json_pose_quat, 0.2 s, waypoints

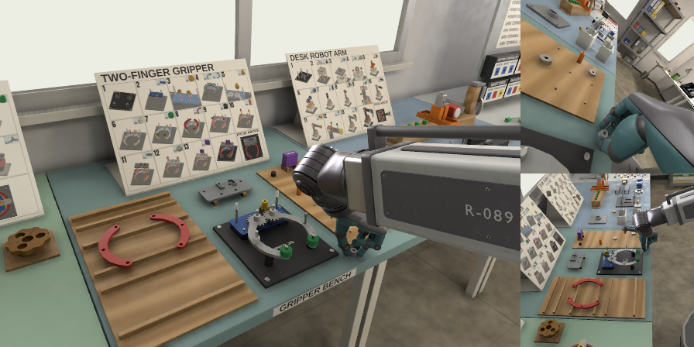R 517 -88 10, 0 0 -100, -19 -98 0, 10, tips 16 35 122, 24 60 122, 6 59 123, -9 31 78, -18 32 70. Base. Camera 83 401 510, 75 -45 -48, -49 -87 5
{"arm": {"position": [0.517, -0.088, 0.010], "rotation": [0.001, 0.995, -0.097, 0.002], "gripper": 0.010, "thumb": [0.016, 0.035, 0.122], "index": [0.024, 0.060, 0.122], "middle": [0.006, 0.059, 0.123], "ring": [-0.009, 0.031, 0.078], "little": [-0.018, 0.032, 0.070]}, "base": [0.000, 0.000, 0.000]}

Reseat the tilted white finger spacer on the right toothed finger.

{"arm": {"position": [0.516, -0.088, 0.021], "gripper": 0.000, "thumb": [0.016, 0.042, 0.120], "index": [0.023, 0.060, 0.123], "middle": [0.006, 0.055, 0.122], "ring": [-0.008, 0.030, 0.072], "little": [-0.017, 0.031, 0.064]}}
